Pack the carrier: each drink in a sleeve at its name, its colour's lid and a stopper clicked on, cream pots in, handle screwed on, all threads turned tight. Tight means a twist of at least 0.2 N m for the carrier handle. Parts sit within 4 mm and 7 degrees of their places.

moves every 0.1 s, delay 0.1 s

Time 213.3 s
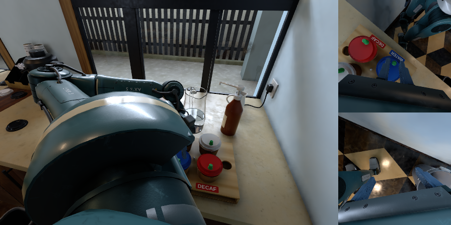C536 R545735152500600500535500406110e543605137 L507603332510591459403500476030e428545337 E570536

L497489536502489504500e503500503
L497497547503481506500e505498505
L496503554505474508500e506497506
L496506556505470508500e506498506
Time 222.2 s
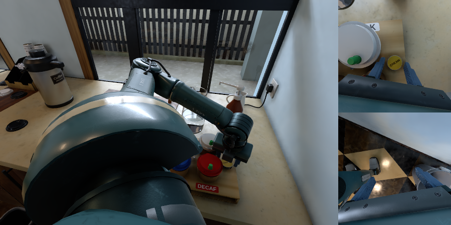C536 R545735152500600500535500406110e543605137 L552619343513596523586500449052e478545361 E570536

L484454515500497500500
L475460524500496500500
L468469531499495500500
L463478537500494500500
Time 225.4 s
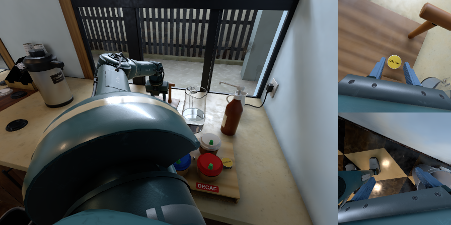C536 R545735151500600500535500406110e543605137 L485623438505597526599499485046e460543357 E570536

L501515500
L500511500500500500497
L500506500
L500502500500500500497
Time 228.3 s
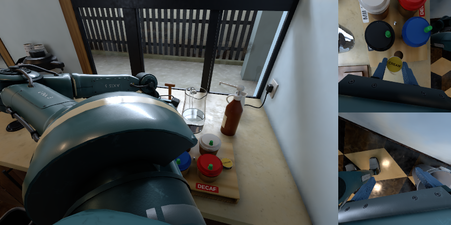C536 R545735151500600500535500406110e543606137 L493609359522597487448500415040e419541325 E570536

hold
hold
L502503494
L503508488
L503516486
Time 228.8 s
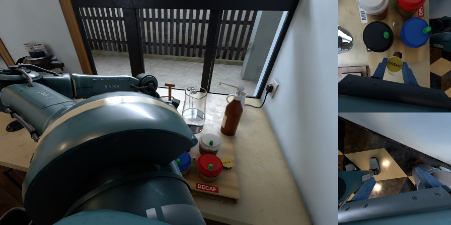C536 R545735152500600500535500406110e543606137 L493611357522597486448500415040e419540325 E570536

L503524489
L502529494e504505505
L501529498e506508507
L501524500
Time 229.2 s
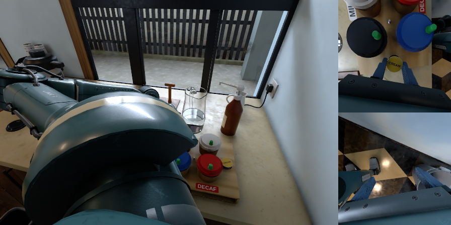C536 R545735151500600500535500406110e543605137 L494623354522597486448500415040e420542327 E570536

L500518500
L500511500
L499507500500500500512
hold
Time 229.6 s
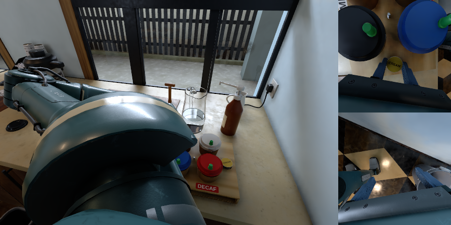C536 R545735151500600500535500406110e543605137 L494628354522596486448500415045e422542329 E570536

L500502500
hold
hold
L500493500
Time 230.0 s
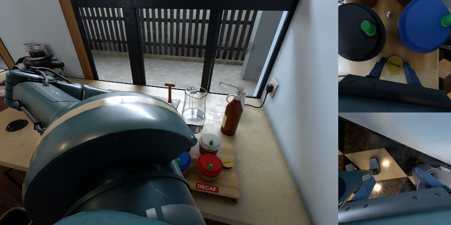C536 R545735152500600500535500406110e543605137 L494628354522596486448500415052e422543329 E570536

L500484501
L497476505501497501500e493497491
L494471511502492501523e491497489
L490470526504483501500e493497489
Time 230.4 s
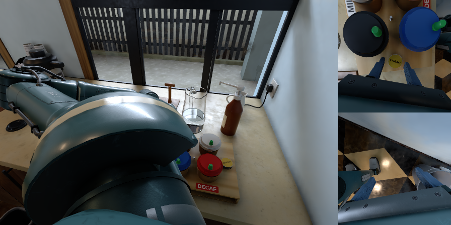C536 R545735152500600500535500406110e543605137 L492617357522597490455501411058e420541326 E570536

L487472541506476501500e494498493
L489476552507472501500e501498500
L493479557507470499500e505499508
L498481558507470498500e509501513
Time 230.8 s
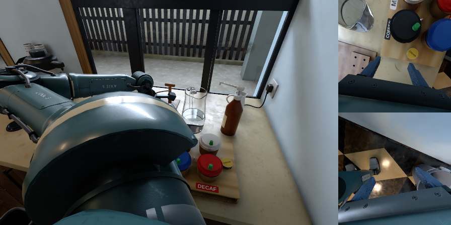C536 R545735152500600500535500406110e543605137 L488607379522597509495511401075e419540325 E570536

L501483558508471496500e511502516
L505484559508472495500e514503519
L506485559508473494500e518502521
L508485559507473493500e519503522
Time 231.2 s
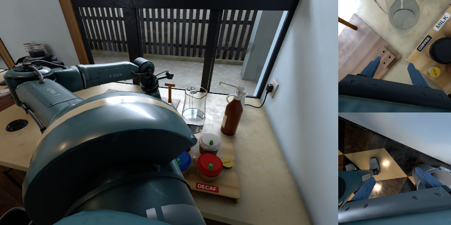C536 R545735151500600500535500406110e543605137 L490601401522594526531519407075e425541333 E570536

L509485559508474491500e521503522
L510486559508475490500e523503522
L510487559508475489500e525502522
L510489559507476488500e528503522
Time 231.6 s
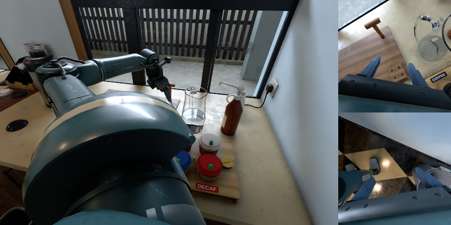C536 R545735151500600500535500406110e543606137 L493595426521587544566520428075e435543343 E570536

L511489559508477487500
L512490559508477486500
L511493558508478485500
L510498553507481486500
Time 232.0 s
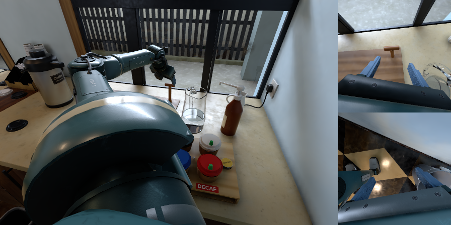C536 R545735152500600500535500406110e543606137 L498591454521576561591508459075e449542353 E570536

L508504545506484488500
L506508529505490492500
L503511514503495496500
L500508505
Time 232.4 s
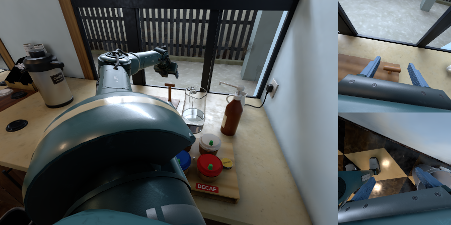C536 R545735151500600500535500406110e543606137 L500594464520571567596500471075e462542358 E570536

L500504502
hold
hold
hold
L501505500
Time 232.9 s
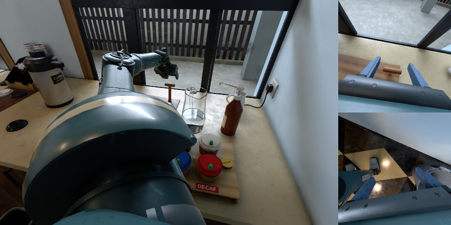C536 R545735151500600500535500406110e543605137 L500595464520571568596500472075e463542358 E570536

L502511501
L502519501
L501523501501500500500
L500523500
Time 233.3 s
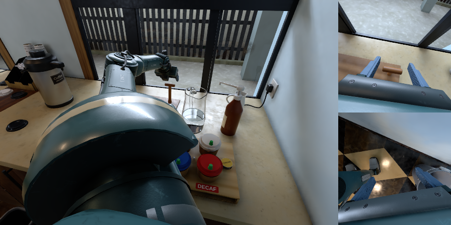C536 R545735151500600500535500406110e543606137 L501601465520571568596500472075e466543359 E570536

L499519500
L500514500
L500509500500500500475
L500505500
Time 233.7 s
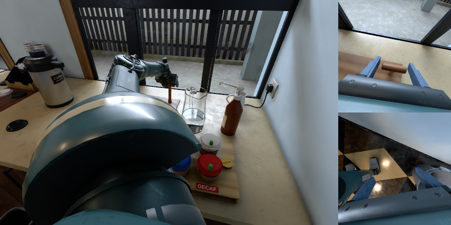C536 R545735151500600500535500406110e543605137 L501609465520570568596500472072e468545359 E570536

hold
L501501500
hold
hold
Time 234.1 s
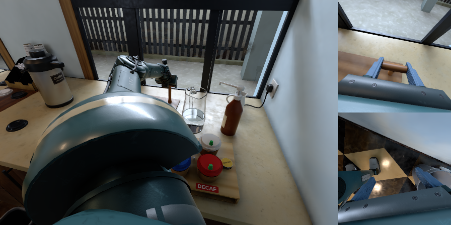C536 R545735152500600500535500406110e543606137 L501609465520570568596500472059e469545359 E570536

hold
hold
L500497500
L500493500
L500488500
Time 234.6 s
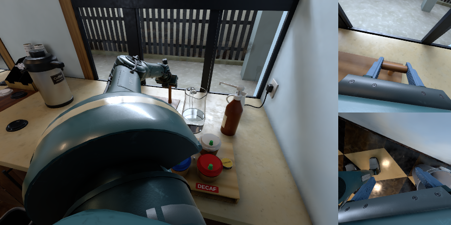C536 R545735151500600500535500406110e543605137 L501607465520570568596500472059e468545359 E570536

L500485499
L500479495500502500500
L500474489500506500500
L501470475500512500500
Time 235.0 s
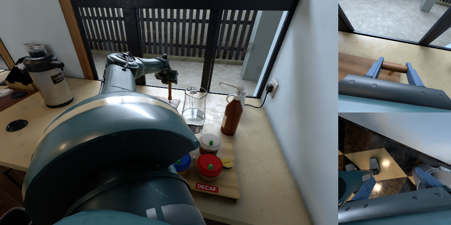C536 R545735151500600500535500406110e543606137 L501600462522570567595501468059e461542357 E570536

L502468460500518499500e448502478
L503469450500523499500
L504473446500526500500
L506476444500526500500
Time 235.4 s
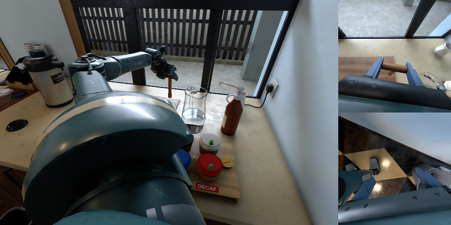C536 R545735151500600500535500406110e543605137 L502585441544570556578501438059e440543347 E570536

L508478443499527500500e470509476
L509480441499527500500e476510479
L511481441499527499500e480510480
L513483441499527499500e484510482
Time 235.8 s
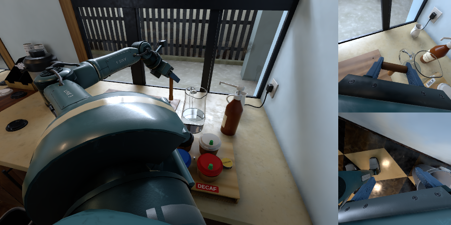C536 R545735151500600500535500406110e543605137 L506577419560570538554501416059e429547337 E570536

L514484440500528500500e489508487
L516486440500528500500e491506489
L517487439499527500500e495506493
L518488439499527500500
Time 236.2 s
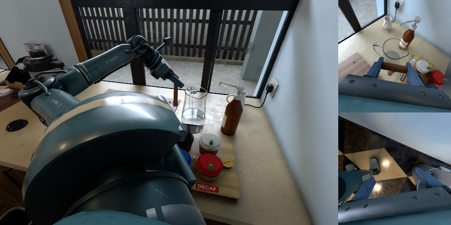C536 R545735151500600500535500406110e543605137 L513570391570571510513501401059e425550332 E570536

L519489440499527500500
L520492440499527500500
L520494441499527500500e504503505
L519500447499524500500e505505506
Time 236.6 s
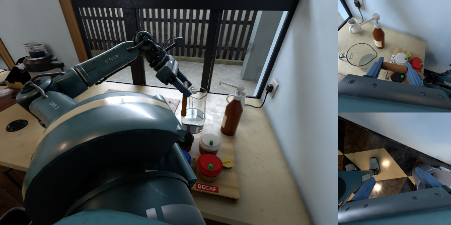C536 R545735152500600500535500406110e543605137 L520567366568571483475501403059e425551332 E570536

L516506456499520500500e507503507
L511510471499514500500
L505512486499507499500
L501509495
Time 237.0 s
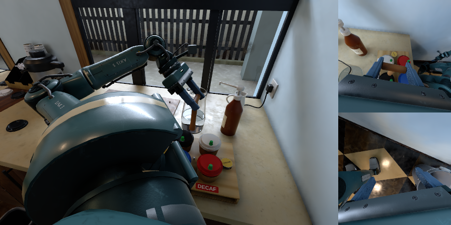C536 R545735151500600500535500406110e543606137 L524571356565571471459500409059e426552334 E570536

L500503499500500500500
hold
hold
L500501500
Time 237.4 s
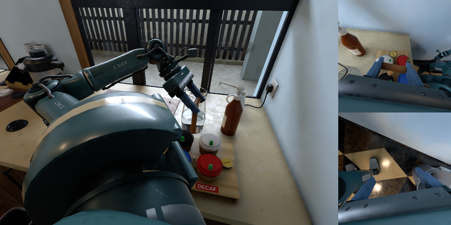C536 R545735152500600500535500406110e543606137 L524572356565571471459500409059e426552333 E570536

hold
hold
hold
L502501494
L503504487
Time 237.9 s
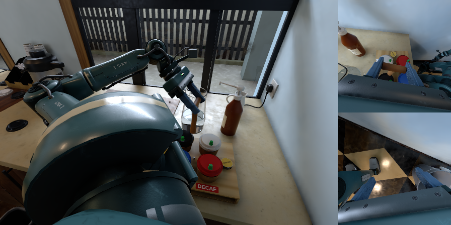C536 R545735151500600500535500406110e543606137 L524572356565571471459500409059e426552333 E570536

L505511480
L506518478
L504526485500501500500
L502531493e496505495
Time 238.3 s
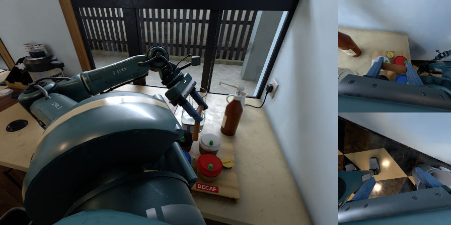C536 R545735152500600500535500406110e543606137 L527580347565571471459500409059e424552331 E570536

L500533499e497505496
L500532500e499503498
L500527500e499501499
L500520500e500501500
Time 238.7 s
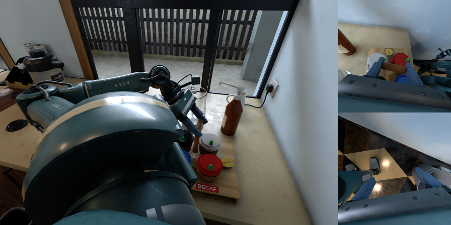C536 R545735151500600500535500406110e543605137 L527593347565570470458500409059e424553330 E570536

L500513501e500501500
L500509500
L500504500
hold
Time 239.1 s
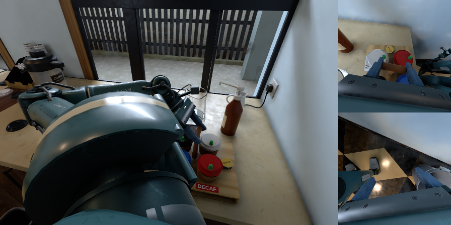C536 R545735151500600500535500406110e543606137 L527597347564570470458500409059e424554330 E570536

hold
L500500500
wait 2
L500504499501499500500
L499507499
L499511499
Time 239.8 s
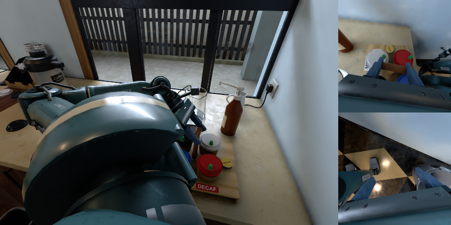C536 R545735152500600500535500406110e543606138 L527597347565571472459501409059e423554330 E570536

L499514500
L499516500
L499516500
L499516500
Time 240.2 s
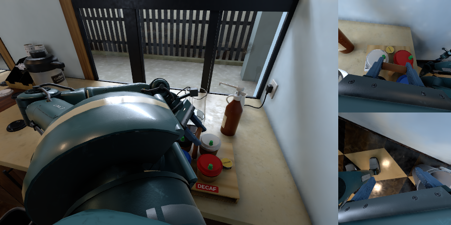C536 R545736152500600500535500406110e543606138 L527598347566569472459502409059e423554330 E570536

L499516500499500503500
hold
hold
L499512500
L498507499
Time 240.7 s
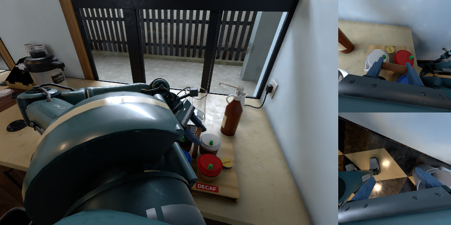C536 R545736152500600500535500406110e543606138 L527598347567569473460502409059e423554330 E570536

L499503498
L499499498
L499497498
L500494499
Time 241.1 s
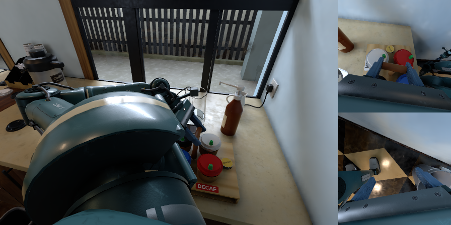C536 R545735151500600500535500406110e543605137 L527597346565571472459500409059e423553329 E570536

hold
hold
L500501500
L500503500e500504499
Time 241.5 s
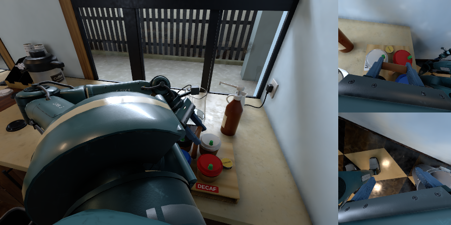C536 R545735151500600500535500406110e543605137 L527596346565571471459500409059e423553329 E570536

L500504500
L500504500
L500505500
L500505500
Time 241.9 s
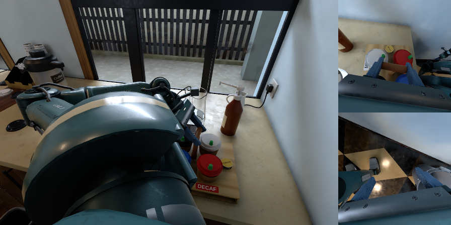C536 R545735151500600500535500406110e543605137 L527598346565571472459500409059e423554329 E570536

L500505500
L499506500
hold
hold
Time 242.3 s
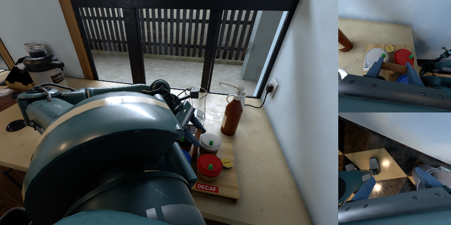C536 R545735152500600500535500406110e543606137 L527600346565571472459501409059e423554329 E570536

hold
L500501500499500501516
L500502500498500501500
hold
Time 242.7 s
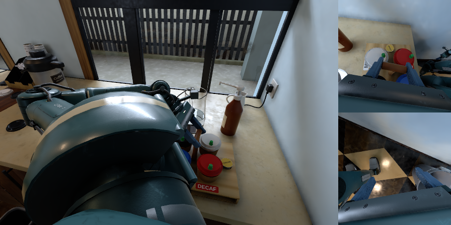C536 R545735152500600500535500406110e543606137 L527600346564571471459500409073e424554330 E570536

hold
hold
hold
hold
L500500500498497503500
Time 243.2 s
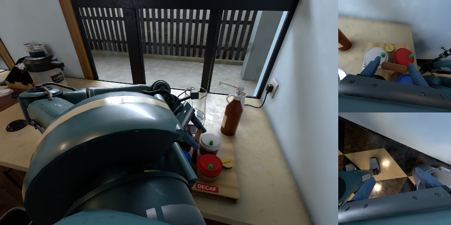C536 R545735151500600500535500406110e543606137 L527600346564571471459499409075e424554330 E570536

L500501500495492506500
L500501500490486510500
L499500500487481513500e502488506
L499501501484475516500
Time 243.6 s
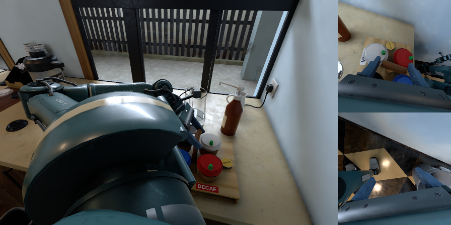C536 R545735152500600500535500406110e543605137 L526600346560576473478483404075e425549332 E570536

L499501501483471517500e507487509
L499501500483470518500
L498501500484469517500
L498501501485468517500e508490509
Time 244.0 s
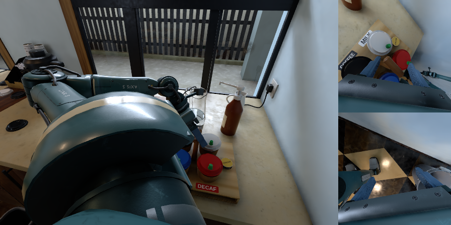C536 R545735151500600500535500406110e543605137 L526601346549585479533459415075e427543336 E570536

L499500501485467517500
L499500501486466516500
L499501501488465515500
L498501501489465515500e510497509
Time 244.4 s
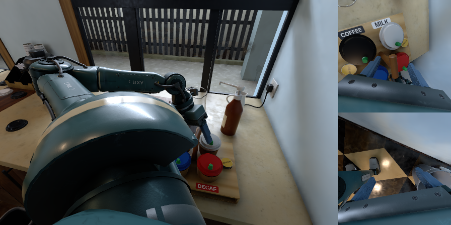C536 R545735151500600500535500406110e543605137 L525601347539591483573458446075e431539340 E570536

L498501500490465515500
L498501501491464514500
L498501501492463514500
L498500500493463513500
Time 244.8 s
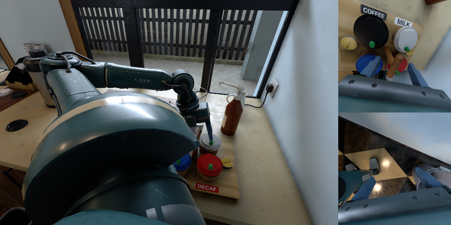C536 R545735151500600500535500406110e543605137 L524601347527596488596473496075e436538344 E570536

L499500500495463513500e512501510
L499500501496463512500
L498501501497462512500
L498501501498462511500
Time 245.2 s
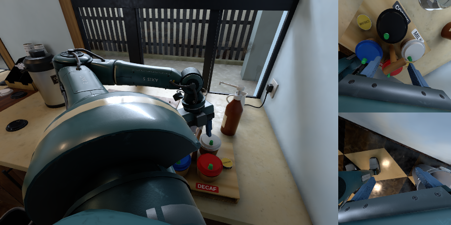C536 R545735152500600500535500406110e543605137 L524601348514599494587491549075e441538348 E570536

L498500500499462510500
L498500501501465509500
L499500500501470508500
L500500500501478505500
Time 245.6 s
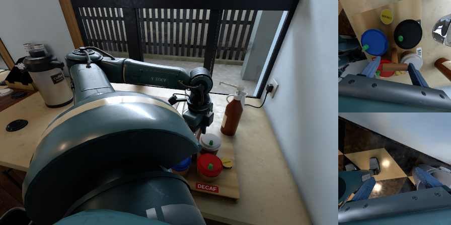C536 R545735152500600500535500406110e543605137 L523601348502600499553500585075e447538351 E570536

L499500501501486503475
L499500500501493502500
hold
hold
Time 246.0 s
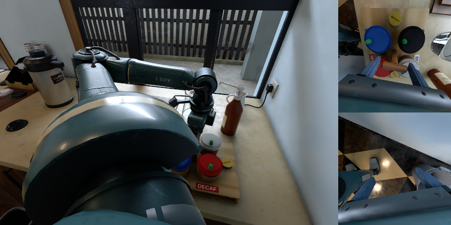C536 R545735151500600500535500406110e543605137 L523601348499600500541500591075e448538352 E570536

hold
hold
hold
hold
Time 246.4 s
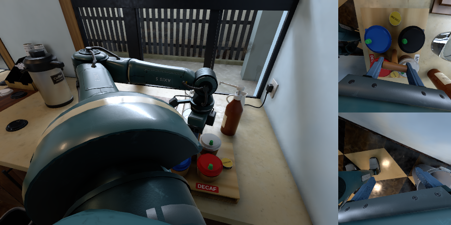C536 R545735151500600500535500406110e543605137 L523601348499600500541500591059e448538352 E570536

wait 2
L500501500500509500500
L500502500500521500500e499503501
L500502500500535500500
L500502500500546500500
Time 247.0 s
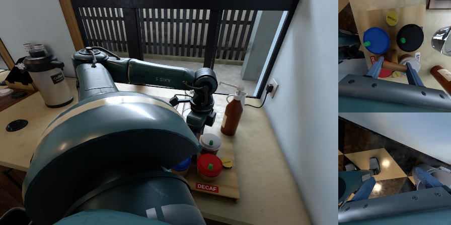C536 R545735152500600500535500406110e543605137 L523602348499600500559500581059e448539352 E570536

L499502500500552500500
L499502500500553500500
L499502499500553500500
L499502499500553500500e499502500
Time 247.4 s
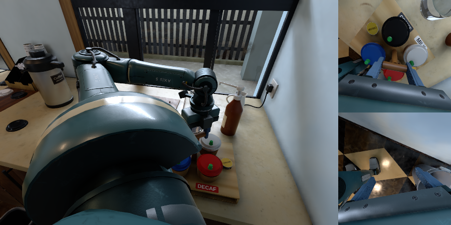C536 R545735152500600500535500406110e543606137 L523602348500600500598500520059e448538352 E570536

L499502499500554500500
L499502499500554500500
L499502499500554500500
L498502500500554500500
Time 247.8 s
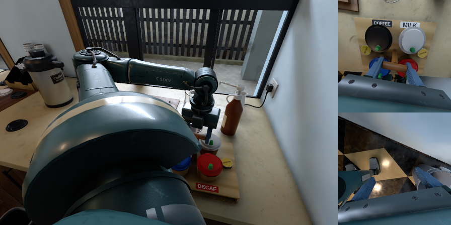C536 R545735151500600500535500406110e543605137 L523601348499600500584500446059e448538352 E570536

L498502500500553500500
L498502500500553500500e498501500
L498502500500554500500
L498502500500553500500
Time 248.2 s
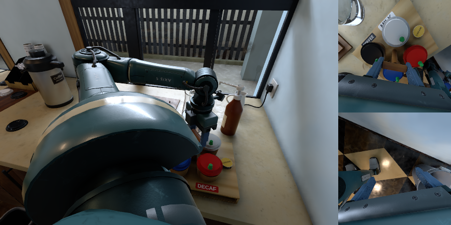C536 R545735152500600500535500406110e543605137 L523601348499600500522500403059e448538352 E570536

L498502500500554500500
L498502500500554500500
L498502501500553500500e498502500
L498502501500553500500
